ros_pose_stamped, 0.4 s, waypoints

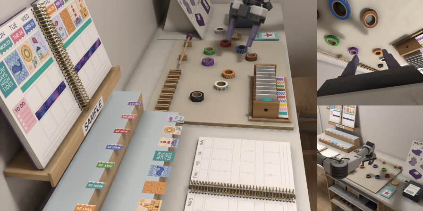R 689 -132 103, 22 38 -90, -93 36 -7, 70. Camera 442 1105 647, 35 -77 -53, -93 -37 -8
pose: {position: {x: 0.6894, y: -0.1315, z: 0.1032}, orientation: {x: -0.557, y: 0.799, z: 0.097, w: 0.205}}
gripper: {position: 0.0695}

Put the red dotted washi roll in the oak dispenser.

pose: {position: {x: 0.7636, y: -0.2735, z: 0.0614}, orientation: {x: -0.400, y: 0.847, z: 0.148, w: 0.318}}
gripper: {position: 0.0544}
